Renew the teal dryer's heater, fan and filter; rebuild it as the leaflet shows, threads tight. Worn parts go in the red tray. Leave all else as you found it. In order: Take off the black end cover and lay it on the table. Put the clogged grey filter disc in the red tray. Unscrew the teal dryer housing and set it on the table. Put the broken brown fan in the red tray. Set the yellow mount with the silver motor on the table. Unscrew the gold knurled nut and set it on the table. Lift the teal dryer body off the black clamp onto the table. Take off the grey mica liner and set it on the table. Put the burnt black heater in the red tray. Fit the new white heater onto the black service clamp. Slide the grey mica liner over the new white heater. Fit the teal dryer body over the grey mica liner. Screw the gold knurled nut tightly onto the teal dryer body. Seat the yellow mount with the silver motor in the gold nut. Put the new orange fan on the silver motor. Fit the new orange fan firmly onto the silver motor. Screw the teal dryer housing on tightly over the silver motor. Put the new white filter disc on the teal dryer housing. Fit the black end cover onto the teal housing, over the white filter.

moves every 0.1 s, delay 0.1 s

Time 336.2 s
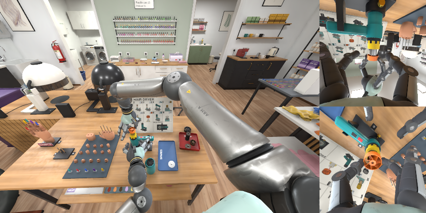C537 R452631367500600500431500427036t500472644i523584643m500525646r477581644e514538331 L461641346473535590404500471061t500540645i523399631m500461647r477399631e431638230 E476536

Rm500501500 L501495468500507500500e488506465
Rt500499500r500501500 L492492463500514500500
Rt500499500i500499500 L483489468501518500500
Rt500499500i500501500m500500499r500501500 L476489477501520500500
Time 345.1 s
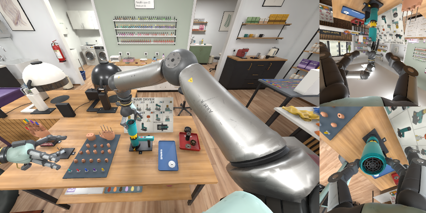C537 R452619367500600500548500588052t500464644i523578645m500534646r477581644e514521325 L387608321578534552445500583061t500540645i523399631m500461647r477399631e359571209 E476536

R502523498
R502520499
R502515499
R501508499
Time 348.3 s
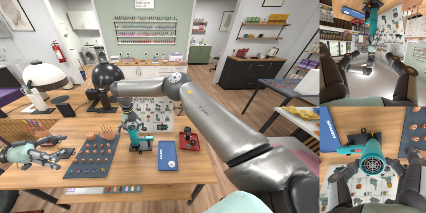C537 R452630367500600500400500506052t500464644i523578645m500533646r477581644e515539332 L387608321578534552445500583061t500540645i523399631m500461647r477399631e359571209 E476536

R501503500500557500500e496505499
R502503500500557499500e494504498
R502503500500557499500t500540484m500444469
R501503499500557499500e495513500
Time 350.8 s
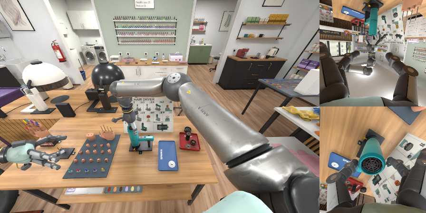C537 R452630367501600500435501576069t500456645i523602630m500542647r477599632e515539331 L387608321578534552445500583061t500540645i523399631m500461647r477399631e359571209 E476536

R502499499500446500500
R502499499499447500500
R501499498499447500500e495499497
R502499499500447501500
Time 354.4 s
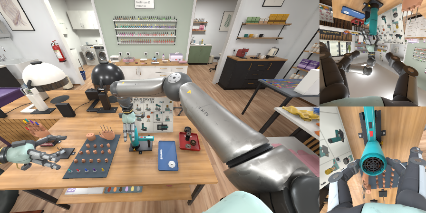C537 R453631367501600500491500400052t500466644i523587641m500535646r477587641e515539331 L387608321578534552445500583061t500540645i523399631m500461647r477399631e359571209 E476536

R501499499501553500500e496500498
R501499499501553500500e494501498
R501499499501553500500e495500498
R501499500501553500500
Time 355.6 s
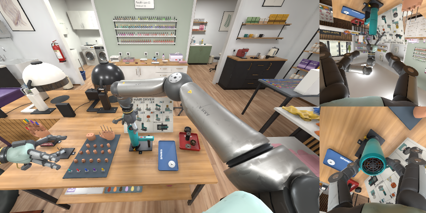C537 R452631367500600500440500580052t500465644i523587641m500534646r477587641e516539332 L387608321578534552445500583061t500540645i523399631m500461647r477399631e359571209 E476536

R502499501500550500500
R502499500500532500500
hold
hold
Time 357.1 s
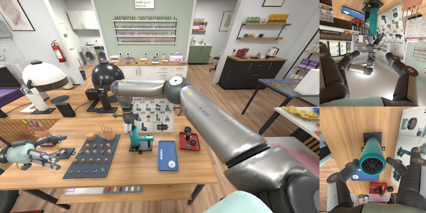C537 R453631367500600500491500600065t500459645i523591639m500541646r477591639e516543332 L387608321578534552445500583061t500540645i523399631m500461647r477399631e359571209 E476536

R501499500500477500500i500509493r500509493
R501499499500471500500r500506494
R502499499500465500500i500504496e495491496
R502499499499459500500r500503497
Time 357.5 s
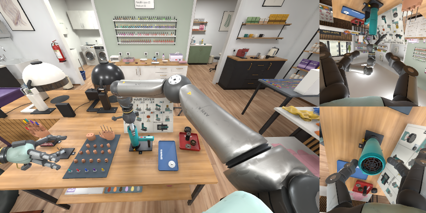C537 R452631367500600500461500592068t500456645i523600631m500542646r477600632e515541332 L387608321578534552445500583061t500540645i523399631m500461647r477399631e359571209 E476536

R502499499499454500500i500502498
R501499499499449501500r500504496
R501499499500446501500i500503498r500504496e495489495
R502499498500446501500i500504496
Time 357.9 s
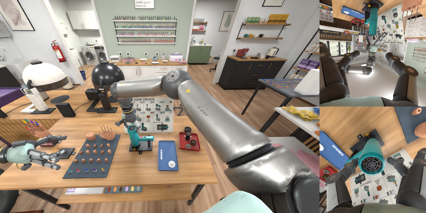C537 R452631367500600500407500537068t500456645i523600632m500542646r477599632e515537330 L387608321578534552445500583061t500540645i523399631m500461647r477399631e359571209 E476536

R502499498500446500500i500502498e496499498
R502499499499446500500e495505499
R502500499499446500500e496504499
R502499499500447500500e497502499
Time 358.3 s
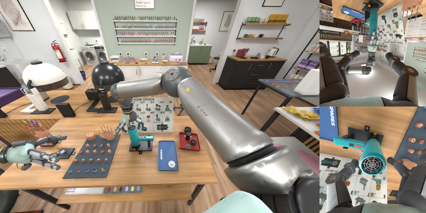C537 R452631367500600500409500458068t500456645i523602629m500542646r477599632e514534330 L387608321578534552445500583061t500540645i523399631m500461647r477399631e359571209 E476536

R502499499500447500500e497502499
R502499499499446500500e496501498
R502499499499447500500e497503499
R502499499500447501500e498502500
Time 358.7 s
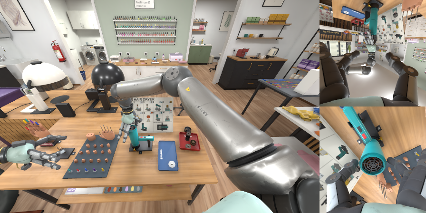C537 R453631367501600500467500406068t500456645i523602629m500542646r477599632e514534330 L387608321578534552445500583061t500540645i523399631m500461647r477399631e359571209 E476536

R502500499500446501500e498502500
R502499499500446500500e497502499
R502499499500447500500e496503499
R501499500499450500500
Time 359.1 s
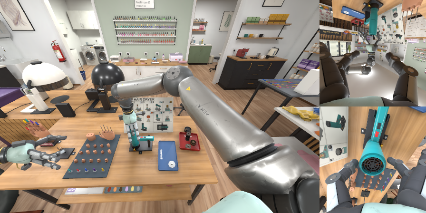C537 R453631367500600500545500411068t500456645i523602629m500542646r477599632e515533330 L387608321578534552445500583061t500540645i523399631m500461647r477399631e359571209 E476536

R501499500499469500500
hold
hold
R502499499500500501500
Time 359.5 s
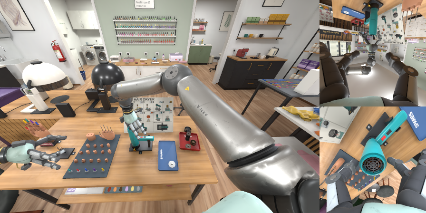C537 R453631367500600500575500434068t500456645i523602629m500542646r477599632e514532329 L387608321578534552445500583061t500540645i523399631m500461647r477399631e359571209 E476536

hold
hold
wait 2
Rt500504500m500496500r500504497
Rt500507500m500493500
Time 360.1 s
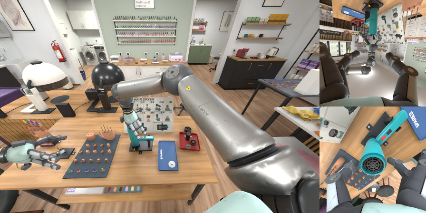C537 R453631367500600500575500434068t500456645i523602629m500542646r477599632e515532329 L387608321578534552445500583061t500540645i523399631m500461647r477399631e359571209 E476536

Rt500510500m500490500
Rt500506500i500499501m500491499r500501499
Rt500520496i500495504m500469491r500497502
Rt500537487i500494505m500447474r500494505
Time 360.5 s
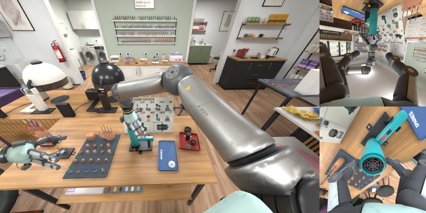C537 R453631367500600500575500434056t500462645i523602630m500536646r477602630e515532329 L387608321578534552445500583061t500540645i523399631m500461647r477399631e359571209 E476536

Rt500547478i500494505m500437458r500494505
Ri500494505m500438459r500494505
R502499499500505500500t500546478i500494505r500494505
R502499499501513500500t500544480i500493505m500439462r500493505
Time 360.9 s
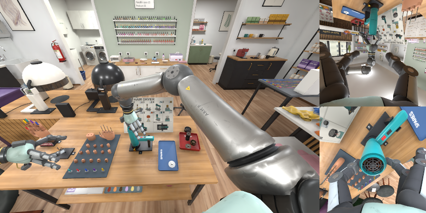C537 R453631367500600500574500433052t500465644i523595636m500534646r477595635e515532329 L387608321578534552445500583061t500540645i523399631m500461647r477399631e359571209 E476536

R502499499501521500500t500543482i500494504m500440465r500493504
R502499499500527500500t500541482m500441466r500496503
R502499499500533500500t500541483i500496502m500442467r500495503
R502499498501540500500i500496502m500442468r500495503
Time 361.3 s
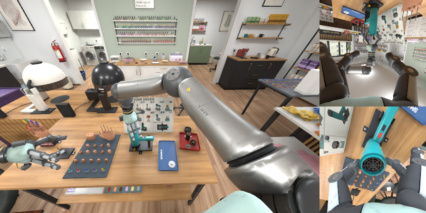C537 R453631367500600500553500415052t500465644i523589640m500534646r477588640e515534330 L387608321578534552445500583061t500540645i523399631m500461647r477399631e359571209 E476536

R502499498501545500500i500496502r500498501
R502499498501550500500t500540484i500495502r500498501
R502499498501553500500e497506500
R501499498501555500500i500495502m500443469r500498501e495502498
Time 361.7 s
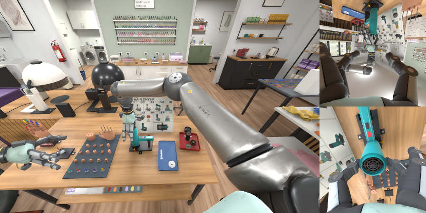C537 R453631367500600500479500402052t500465644i523582643m500534646r477585642e516539332 L387608321578534552445500583061t500540645i523399631m500461647r477399631e359571208 E476536

R501499498501555500500e495501498
R501499499501555500500e495502498
R501499499501554500500i500498501r500498501e494502498
R501499499501556499500e495504498
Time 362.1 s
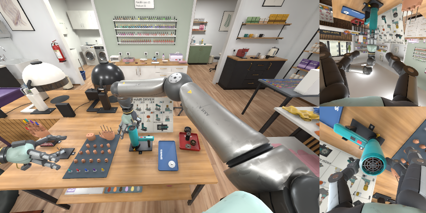C537 R453631367500600500414500448052t500465644i523579644m500534646r477583643e516539332 L387608321578534552445500583061t500540645i523399631m500461647r477399631e359571209 E476536

R501499499501555499500r500498501e495503498
R501499499501555499500e495503498
R501499499501555499500e494501497
R501499499501555499500e494501497
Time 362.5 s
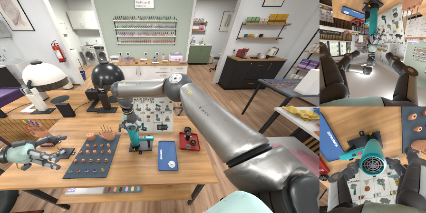C537 R452631367500600500404500528052t500465644i523578645m500534646r477582644e516540332 L387608321578534552445500583061t500540645i523399631m500461647r477399631e359571209 E476536

R501499499500543499500e493502497
R501499499500522499500
Rt500539484m500444470r500499500
hold
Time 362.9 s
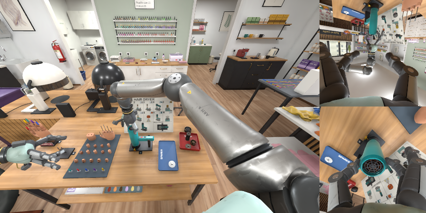C537 R452631367500600500428500569052t500465644i523578645m500534646r477581644e516540332 L387608321578534552445500583061t500540645i523399631m500461647r477399631e359571209 E476536

R503499501500502500500
Rt500539485m500445471r500497501
hold
Rt500521495m500468491r500499500
R502499500500501500500t500500499m500499500r500502499
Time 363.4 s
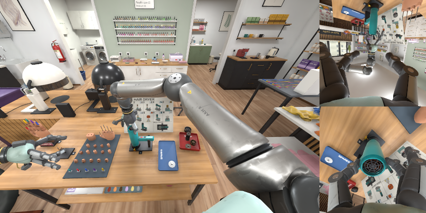C537 R452631367500600500428500569052t500465644i523578645m500534646r477578645e516540332 L387608321578534552445500583061t500540645i523399631m500461647r477399631e359571209 E476536

R502499499t500499500m500500501
R502500499m500501500
Rt500501500
Rt500499500
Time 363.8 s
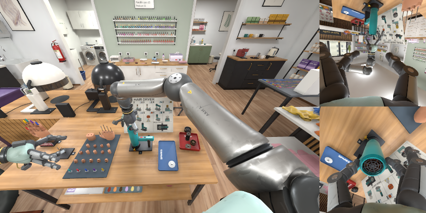C537 R452631366500600500428500569057t500462644i523578645m500536647r477580644e516540332 L387608321578534552445500583061t500540645i523399631m500461647r477399631e359571209 E476536

Rt500496500i500502499m500504500r500502499
Rt500493501i500512494m500506500r500511494
R502494499i500514492m500506500r500517490
R502486499t500497501i500514492m500503500r500516490
R502478499500499500500t500499500i500513491r500512491e496483494
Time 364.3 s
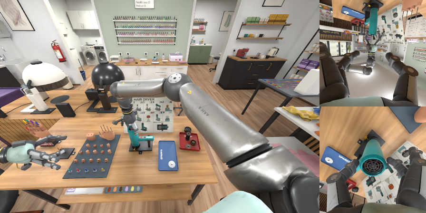C537 R452631366500600500428500570067t500457645i523587641m500541647r477589639e516540332 L387608321578534552445500583061t500540645i523399631m500461647r477399631e359571209 E476536

R504474498500498500500i500511492r500507494e497477493
R512475494500491500500i500508494
R525483487500481500500
R538490482499471500500
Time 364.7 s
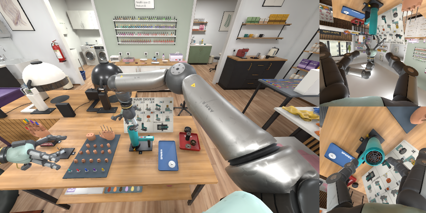C537 R454621365500600500424500565069t500456645i523601631m500542647r477601630e519530331 L387608321578534552445500583061t500540645i523399631m500461647r477399631e359571209 E476536

R547494477499463500500i500501499r500501499
R551499474499459500500
R551503474499458500500i500502498
R550507474499459500500
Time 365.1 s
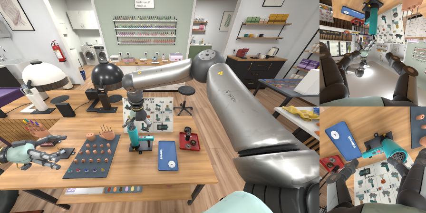C537 R469618358500600501404500526069t500456645i523601631m500542647r477602629e540522334 L387608321578534552445500583061t500540645i523399631m500461647r477399631e359571209 E476536

R550512474499459500500
R548517476499461500500
R547523476499462500500
R543528478499465500500e534515501
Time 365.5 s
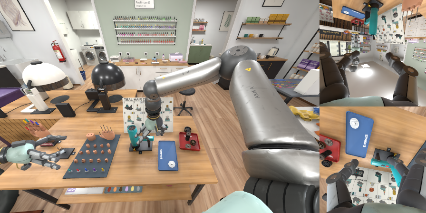C537 R493624346500600500409500459069t500456645i523601631m500542647r477603629e560521334 L387608321578534552445500583061t500540645i523399631m500461647r477399631e359571209 E476536

R540533480500468500500e532527503
R535539482500471500500e529536504
R529544485500476500500e523543505
R523547489500482500500e517545504
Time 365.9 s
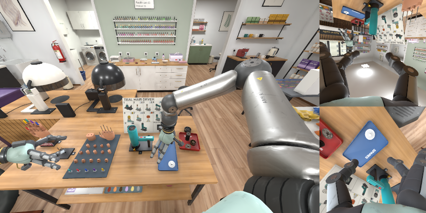C537 R510638338500600500440500420069t500456645i523601631m500542647r477603629e575531335 L386608321578534552445500583061t500540645i523399631m500461647r477399631e358571209 E476536

R517549491500487500500e507540504
R510544494500492500500e503538503
R505537497500496500500e499532503 Le500500503
R503525498
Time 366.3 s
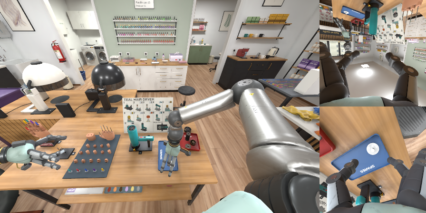C537 R517659334500600500458500409069t500456645i523601631m500542647r477603629e580549336 L386608321578534552445500583061t500540645i523399631m500461647r477399631e358571209 E476536

R501509499
hold
hold
hold
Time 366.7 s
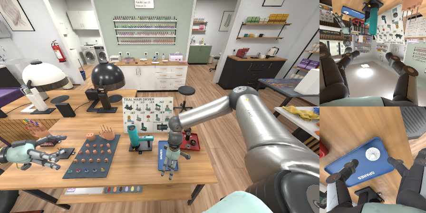C537 R518666334500600500458500409069t500456645i523601631m500542647r477603629e580554336 L386608321578534552445500583061t500540645i523399631m500461647r477399631e358571209 E476536

R501500500t500503500i500502498m500496500
R501501500t500507500m500493500
R500502499t500510500m500490500
R500502499t500512500m500489500
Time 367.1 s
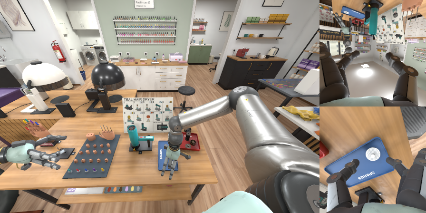C537 R518666334500600500458500409061t500460645i523600631m500538647r477603629e580554336 L386608321578534552445500583061t500540645i523399631m500461647r477399631e358571209 E476536

Rt500512500m500488500
R501501499t500512500m500488500
R501502499m500492500
R501502499t500513496i500501499m500482494r500498502
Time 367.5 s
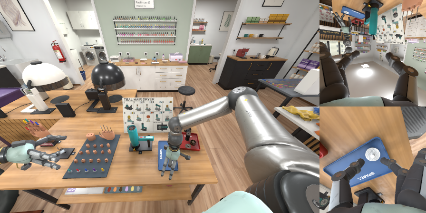C537 R518667334500600500458500409035t500473645i523600631m500524647r477603629e580555337 L386608321578534552445500583061t500540645i523399631m500461647r477399631e358571209 E476536

R500502499t500501500i500502498m500499500r500500501
R500502499t500502500m500499501
Rt500508498i500502498m500490497r500499501
R501501500t500524490i500499500m500465482r500497503
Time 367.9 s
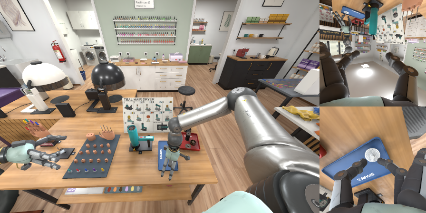C537 R517668334500600500458500409023t500478644i523599632m500518646r477602630e579555337 L386608321578534552445500583061t500540645i523399631m500461647r477399631e358571209 E476536

R501502500t500500501i500503497m500503501r500501499
R501503499i500503498
R501504499i500503498m500517507
R501506499i500504496
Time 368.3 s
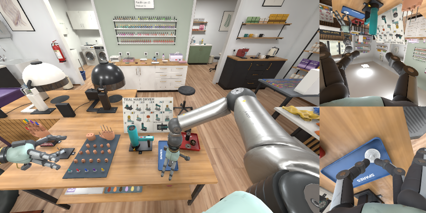C537 R517669334500600500458500409009t500484643i523598633m500511644r477601630e579556337 L386608321578534552445500583061t500540645i523399631m500461647r477399631e358571209 E476536

R501508499i500503497
R501508499i500504496
Ri500504496
hold
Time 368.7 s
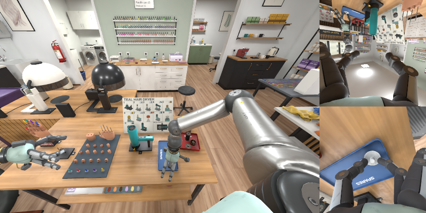C537 R517673334500600500458500409022t500480645i523599632m500519647r477602629e578558337 L386608321578534552445500583061t500540645i523399631m500461647r477399631e358571209 E476536

hold
Rt500503500m500496500
R501500500t500505500m500495500
Rm500495500
Rt500505500m500495500
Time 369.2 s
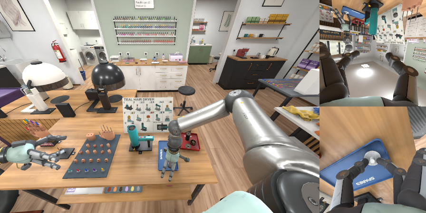C537 R517673334500600500458500409018t500481645i523598633m500516647r477602629e578558337 L386608321578534552445500583061t500540645i523399631m500461647r477399631e358571209 E476536

Rt500505500m500495500
Rt500503500m500498500
Rt500504498i500503497m500492497r500499501
Rt500509496i500501500m500485493r500495504
